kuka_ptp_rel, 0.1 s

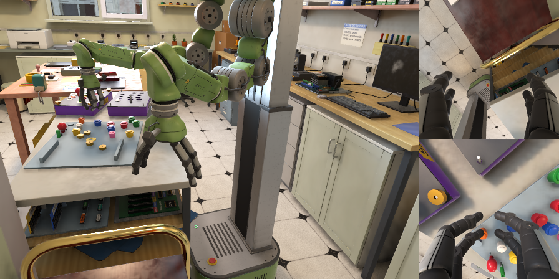R joints 12 16 57 28 135 127 -5, 594 -308 78, -1 0 -100, -62 79 0, 20, tips 18 -18 147, 18 18 147, -18 18 147, -18 -18 147. L joints 38 -13 85 42 118 151 -139, 417 462 138, 0 0 -100, 79 -62 0, 126, tips 18 74 147, 18 -74 147, -18 -74 147, -18 74 147. Torso joints 745. Base. Camera 536 1050 494, -33 -85 -41, -94 34 3

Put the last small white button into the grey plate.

R: PTP_REL {A1 -2.11, A2 3.70, A3 -3.84, A4 -1.04, A5 1.10, A6 -1.85, A7 1.43}
R: GRIP(19.3)
L: PTP_REL {A1 -0.01, A2 -0.06, A3 0.05, A4 0.03, A5 -0.01, A6 0.01, A7 0.00}
